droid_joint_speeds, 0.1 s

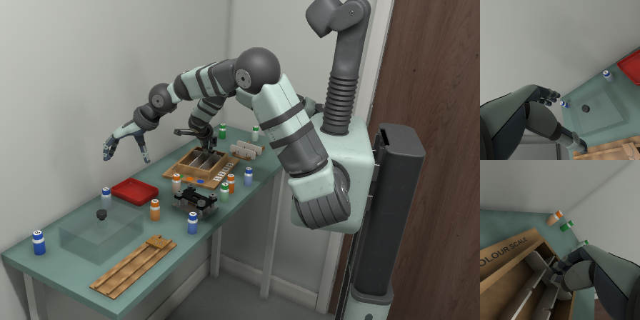R joints 114 -3 -32 93 14 -25 81, 456 -498 53, -6 -10 -99, -16 -98 11, 0, tips 13 32 105, 20 43 106, 5 42 106, -8 36 48. L joints 151 -6 33 93 30 -21 8, 561 29 271, 0 0 -100, -100 0 0, 81, tips 13 10 103, 18 -89 104, 3 -89 105, -11 -90 102. Torso joints 749. Base. Camera 157 1059 825, 10 -89 -45, -99 -15 8

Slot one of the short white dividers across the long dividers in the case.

[-0.01, 0.00, 0.01, 0.01, 0.00, 0.01, 0.01, 1.00, 0.000, 0.000, 0.000, 0.000, 0.000, 0.000, 0.000, 0.000, 0.000, 0.000, 0.000, 0.000, 0.00, 0.00, 0.00, 0.00, 0.00, 0.00, 0.00, 0.00, 0.000, 0.000, 0.000, 0.000, 0.000, 0.000, 0.000, 0.000, 0.000, 0.000, 0.000, 0.000, 0.000, 0.000, 0.000, 0.00]
